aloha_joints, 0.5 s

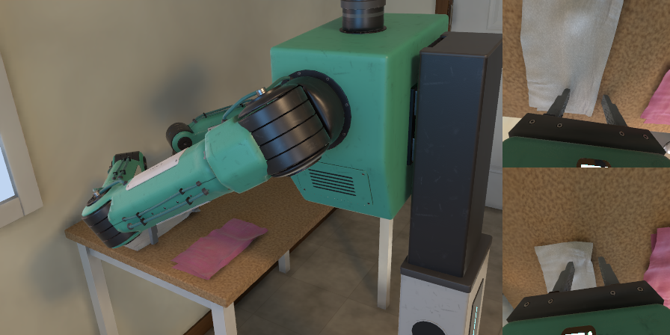R joints 59 25 -78 81 59 -82 -33, 635 -113 39, 6 -1 -100, -100 4 -6, 47. L joints 59 12 -77 63 62 -84 -43, 655 50 16, -5 1 -100, -100 4 5, 63. Torso joints 727. Base. Camera -306 879 779, 52 -74 -43, -83 -55 -8
[1.031, 0.212, -1.335, 1.108, 1.075, -1.467, -0.748, 0.57, 1.027, 0.432, -1.358, 1.412, 1.032, -1.433, -0.571, 0.43, 0.727, 0.000, 0.000, 0.000]

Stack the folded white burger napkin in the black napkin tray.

[1.021, 0.239, -1.335, 1.158, 1.071, -1.475, -0.727, 0.53, 1.022, 0.430, -1.362, 1.411, 1.024, -1.426, -0.568, 0.43, 0.727, 0.000, 0.000, 0.000]
